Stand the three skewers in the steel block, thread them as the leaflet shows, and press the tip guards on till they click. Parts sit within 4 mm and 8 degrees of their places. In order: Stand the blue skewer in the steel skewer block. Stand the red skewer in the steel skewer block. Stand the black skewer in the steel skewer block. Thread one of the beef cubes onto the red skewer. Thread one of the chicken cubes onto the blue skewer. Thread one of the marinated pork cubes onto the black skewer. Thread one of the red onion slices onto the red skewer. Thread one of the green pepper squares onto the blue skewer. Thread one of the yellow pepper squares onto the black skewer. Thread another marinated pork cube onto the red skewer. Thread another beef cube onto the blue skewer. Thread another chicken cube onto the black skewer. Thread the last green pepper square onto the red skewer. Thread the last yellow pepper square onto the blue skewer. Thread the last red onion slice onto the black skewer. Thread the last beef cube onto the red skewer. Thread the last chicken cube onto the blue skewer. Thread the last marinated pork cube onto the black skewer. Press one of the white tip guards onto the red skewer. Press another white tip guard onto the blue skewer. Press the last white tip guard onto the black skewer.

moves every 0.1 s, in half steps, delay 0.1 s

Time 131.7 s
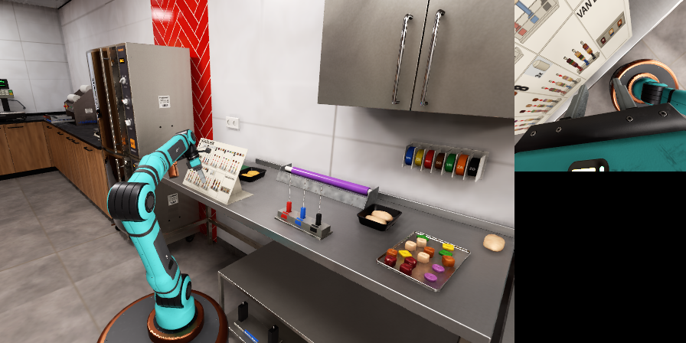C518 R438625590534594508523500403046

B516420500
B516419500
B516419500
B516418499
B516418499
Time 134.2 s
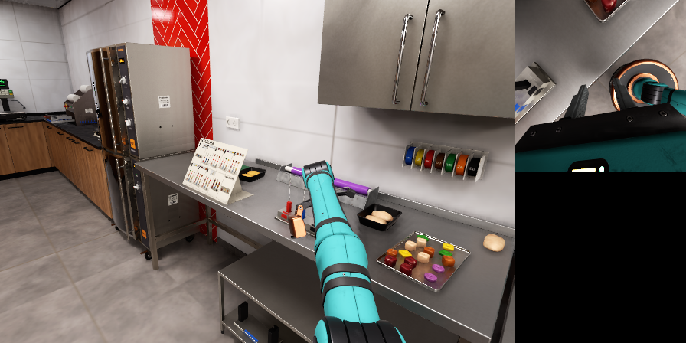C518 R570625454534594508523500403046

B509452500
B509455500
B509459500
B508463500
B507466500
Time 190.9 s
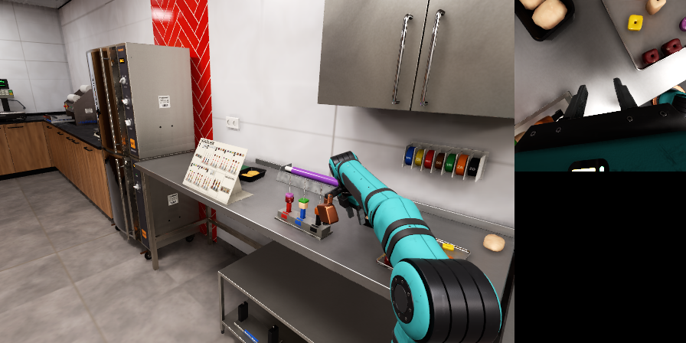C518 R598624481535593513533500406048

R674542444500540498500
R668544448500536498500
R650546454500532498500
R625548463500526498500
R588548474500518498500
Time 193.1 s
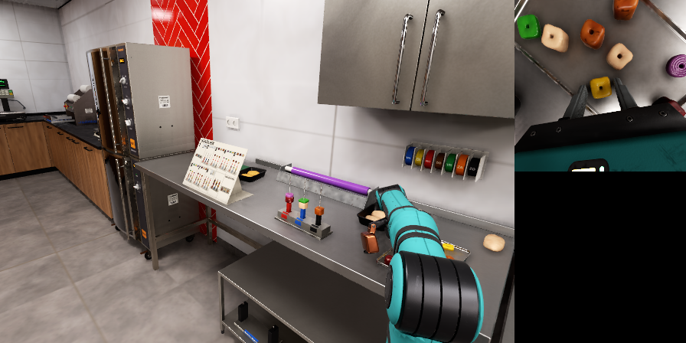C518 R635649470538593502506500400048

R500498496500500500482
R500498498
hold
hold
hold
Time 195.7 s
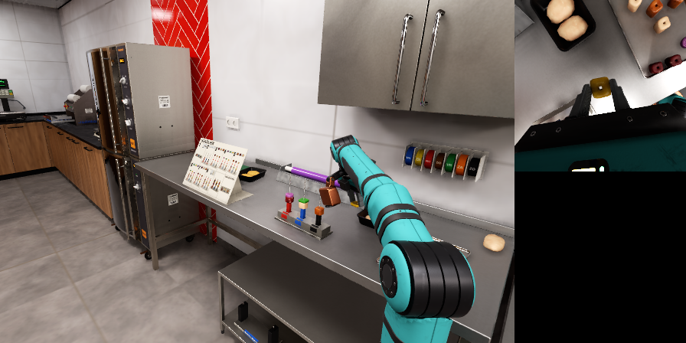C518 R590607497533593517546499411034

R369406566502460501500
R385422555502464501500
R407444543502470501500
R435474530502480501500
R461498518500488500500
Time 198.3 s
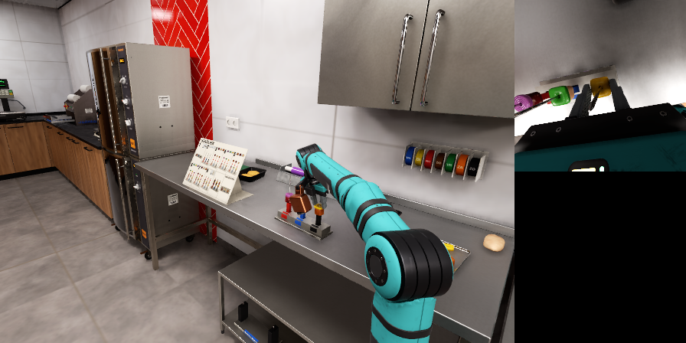C518 R564621510528593525568500426034

R499498497
hold
hold
R499498497
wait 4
R499498497500500500510
hold
hold
R496494492
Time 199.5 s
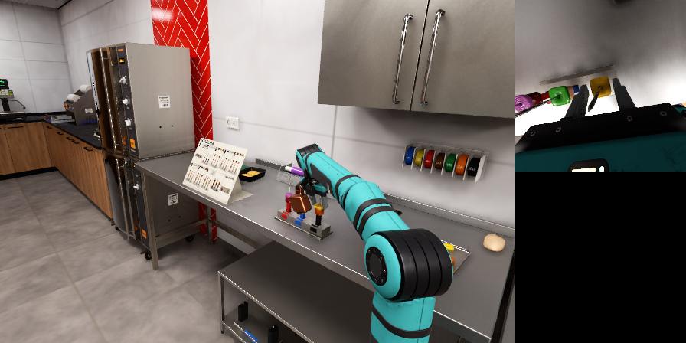C518 R564621510528593525568500426044

R489488483
R483478464
R483466443
R505466424500500500497
R543474414500504500500
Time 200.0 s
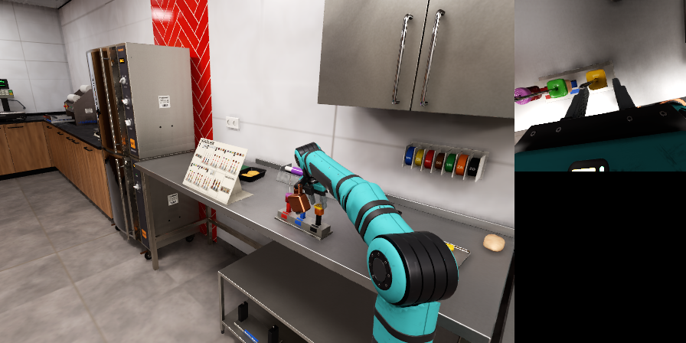C518 R562617504528593525568500426044

R591490411499512502500
R629506415499524502500
R654516424499540502500
R668522432499556502500
R675526439499572502500
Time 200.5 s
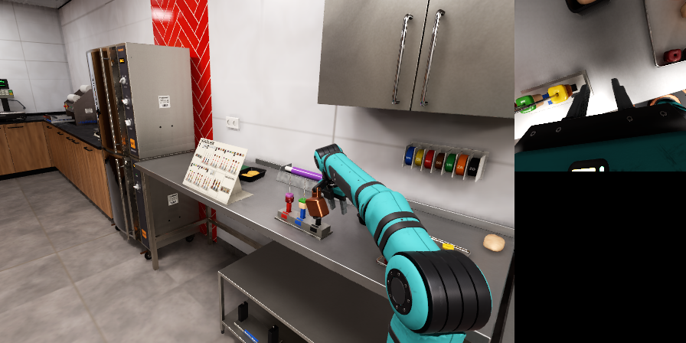C518 R584618489530593520555500416041

R678528444500582500500
R678530447500588500500
R679534449498592500500
R678536448498592500500
R677538450500592500500
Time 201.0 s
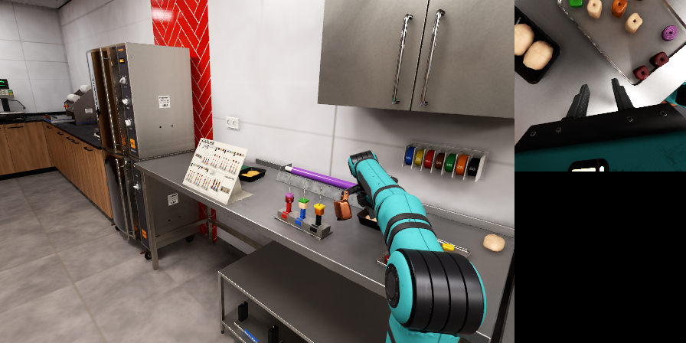C518 R617624480535594502504500400041

R676540449500590500500
R673540449500590500500
R657542453500582500500
R637544461500572500500
R600546471500554500500
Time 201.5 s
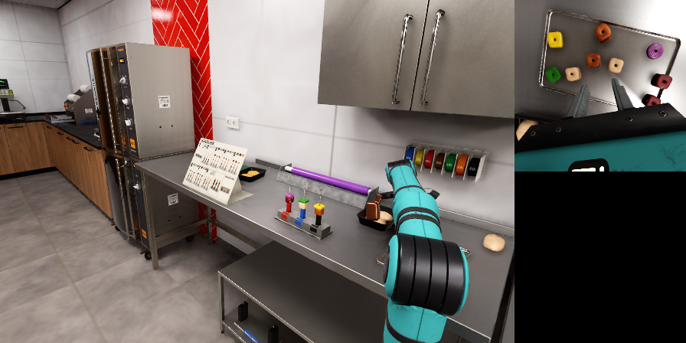C518 R647632471529594483451500413041

R563544480500534500500
R533536489
hold
hold
hold
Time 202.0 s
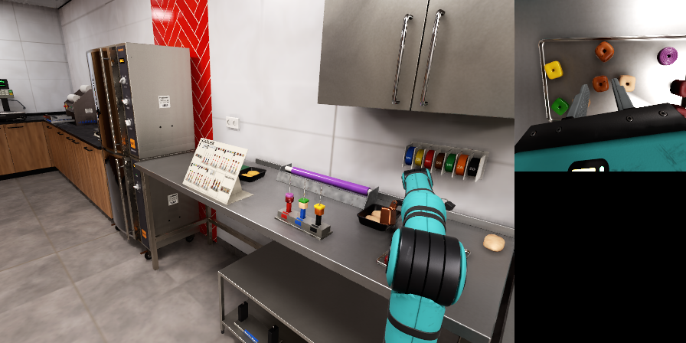C518 R655639469527594479438500421041

R500500497
hold
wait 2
R500506497
R500516497500502500500
R500532497
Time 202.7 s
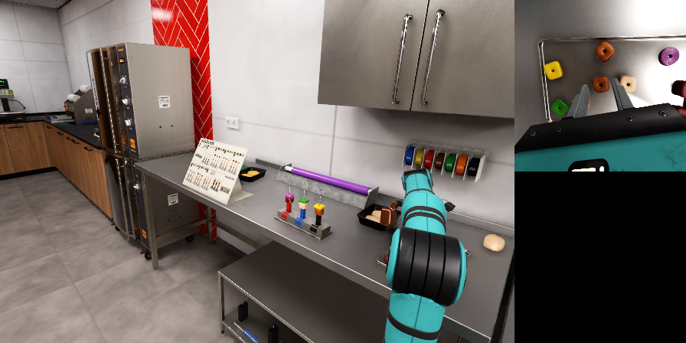C518 R655639469527594479438500421041

R497544497
R497544497
R497536497
R500522497
hold
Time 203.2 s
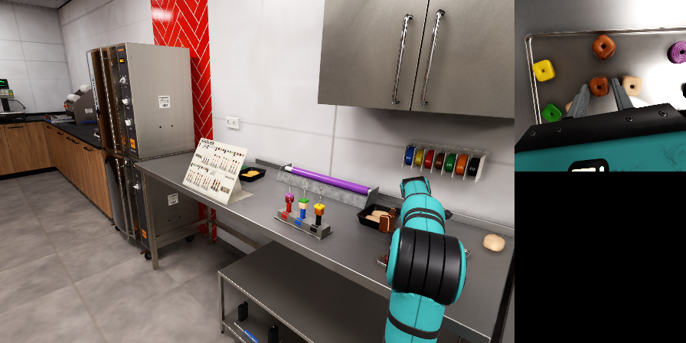C518 R655647469526594478438500422041

hold
hold
R500498497501500499485
hold
hold
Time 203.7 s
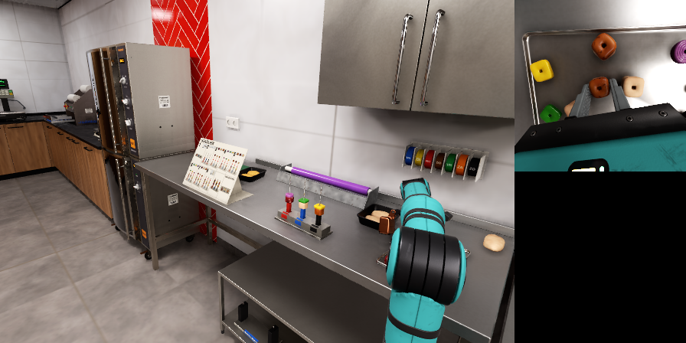C518 R655648469527594479438500422030

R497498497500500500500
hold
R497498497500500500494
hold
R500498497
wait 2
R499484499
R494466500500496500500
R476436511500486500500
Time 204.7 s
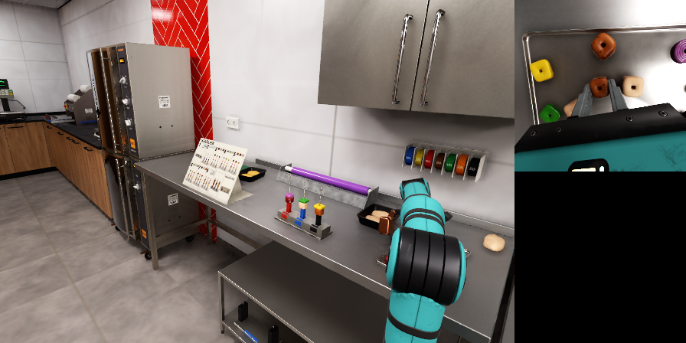C518 R655647469527594479438500422029

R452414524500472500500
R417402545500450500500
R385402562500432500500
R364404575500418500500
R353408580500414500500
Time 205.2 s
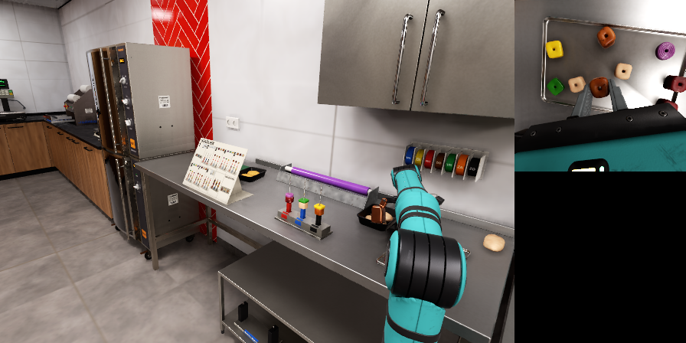C518 R646634475531594484455500411030

R349410583500414500500
R347410585501416502500
R344412588501422502500
R343412590500426502500
R344414590502432502500
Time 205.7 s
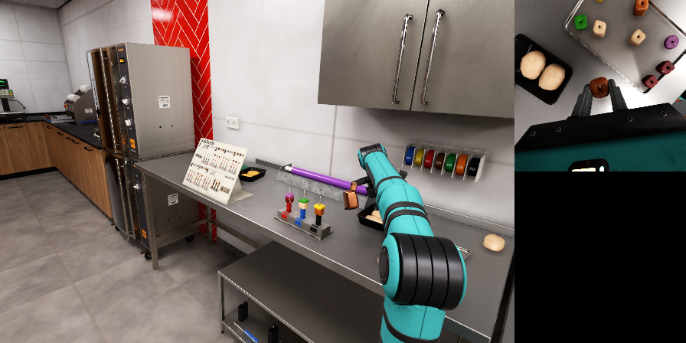C518 R615616492534594504512500401030

R343416592502436500500
R344418592502442500500
R343420593502448500500
R342422595500454500500
R343424595500460500500
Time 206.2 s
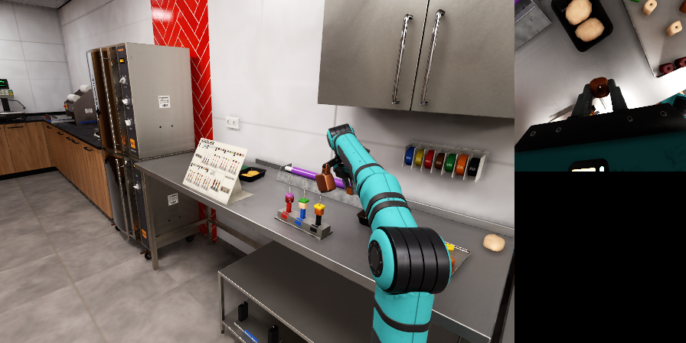C518 R587601510530594517549500413029

R342430596500466500500
R340440596502472501500
R336454593502480501500
R335470591502486501500
R350486580
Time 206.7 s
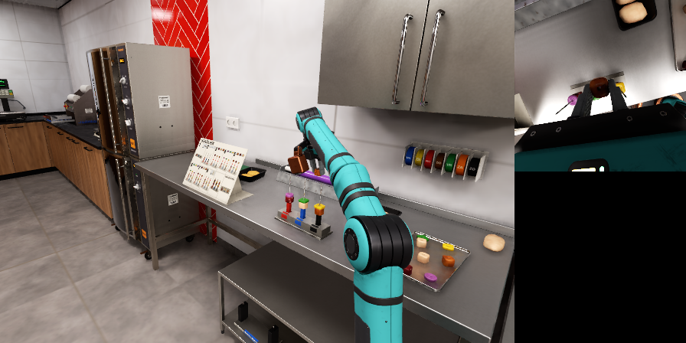C518 R557589528526594522565500424029

R371500566
R410516545
R443524527
R472524513
hold
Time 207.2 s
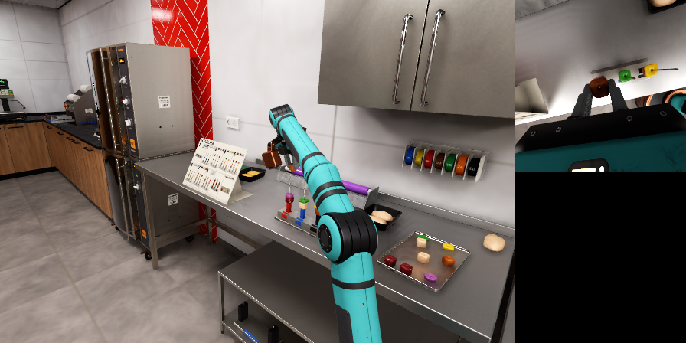C518 R537591539526594523567500426029

hold
hold
R498498496
hold
hold
R499498497500498500500
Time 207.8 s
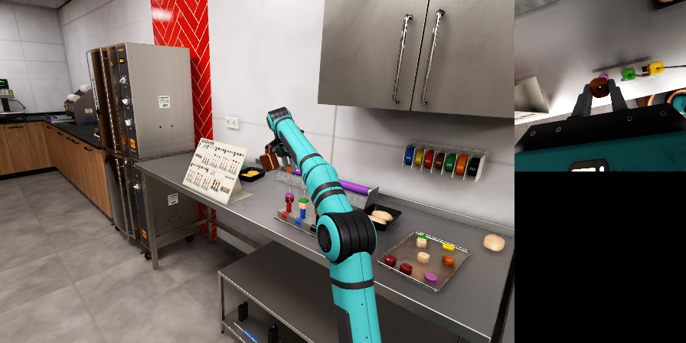C518 R536592539525594523567500426029

R501502498
R501510498
R501520496500500500500
R501532496
R499546497
R499570497
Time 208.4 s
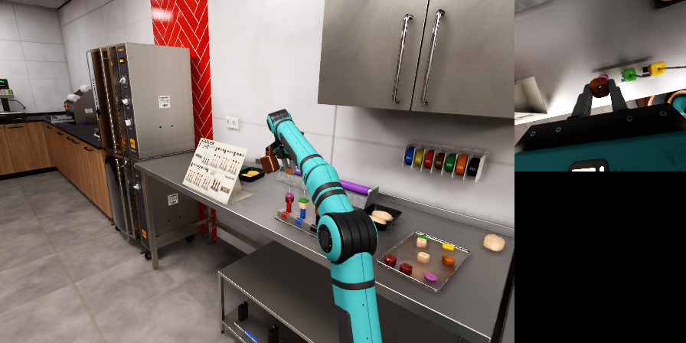C518 R536596539525594523568500426029

R499592497
R499598497
R498592496
R499570494
R498550496
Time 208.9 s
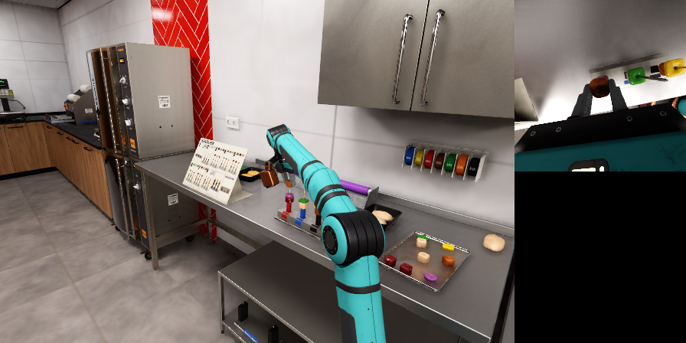C518 R536612539526594523567500426029

R499528497
R499512497500502500500
hold
hold
hold
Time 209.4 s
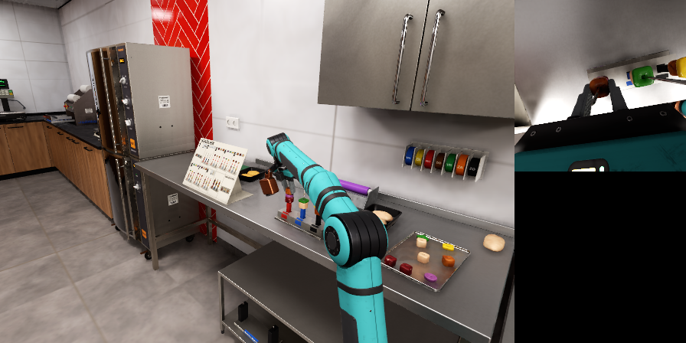C518 R536617539526594523567500426029

hold
R499498497500500500517
hold
hold
hold
R494492491
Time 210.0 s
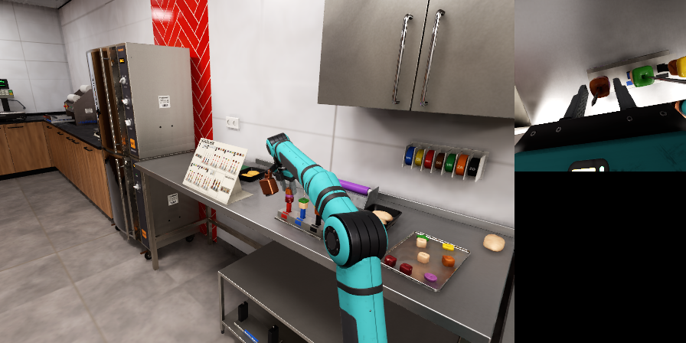C518 R536617539526594523567500426046

R488484482
R481472461
R480460433500502500500
R500460403500504500500
R537472380500508500500
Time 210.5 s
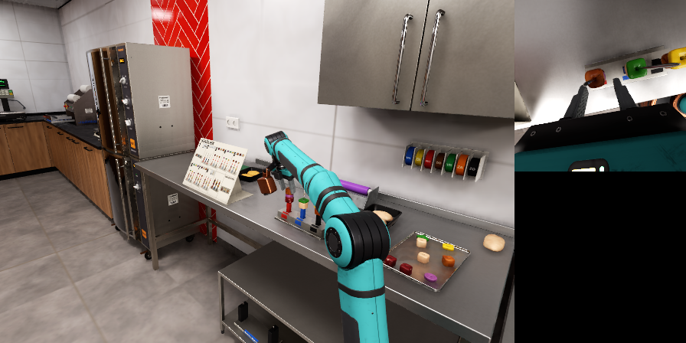C518 R534613532526594523566500425046

R577490366500510500500
R611504360500512500500
R626512357500512500500
R634516357500514500500
R638520361500512500500
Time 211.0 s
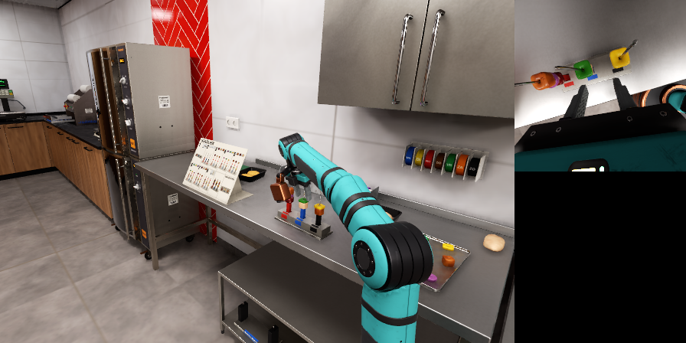C518 R552613507527594521561500421046

R641522362500514500500
R643526364500514500500
R645532366500514500500
R646538370498516499500
R647544375498516499500
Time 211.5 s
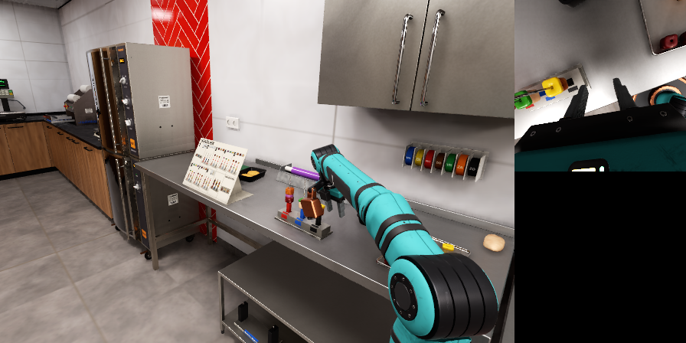C518 R576618485528594520555501416046

R647550378498518499500
R648556381500520500500
R641560390500520500500
R626562403501518498500
R597560424499516497500
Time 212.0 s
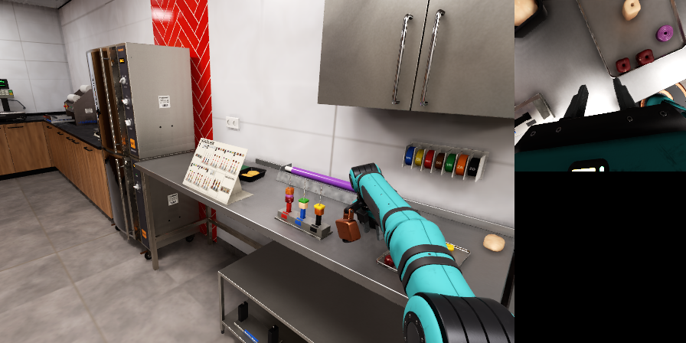C518 R606630461530594516544501410046

R563556449
R536544473
R516528488
hold
R501504498
